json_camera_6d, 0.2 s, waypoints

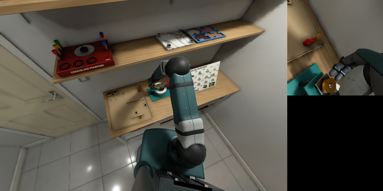R 93 -101 989, 27 56 78, -49 -62 61, 36, tips 15 21 125, 24 72 125, 6 73 125. Base. Head 10 58. Camera 963, 0 -53 -85
{"arm": {"position": [0.093, -0.101, 0.989], "rotation": [-0.825, 0.555, -0.104, -0.493, -0.619, 0.611], "gripper": 0.036, "thumb": [0.015, 0.021, 0.125], "index": [0.024, 0.072, 0.125], "middle": [0.006, 0.073, 0.125]}, "base": [0.000, 0.000, 0.000], "head": [0.170, 1.015]}

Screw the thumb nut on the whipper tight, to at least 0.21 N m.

{"arm": {"position": [0.093, -0.100, 0.989], "rotation": [-0.826, 0.555, -0.104, -0.493, -0.619, 0.611], "gripper": 0.037, "thumb": [0.015, 0.021, 0.125], "index": [0.024, 0.072, 0.126], "middle": [0.006, 0.073, 0.126]}, "base": [0.000, 0.000, 0.000], "head": [0.172, 1.015]}
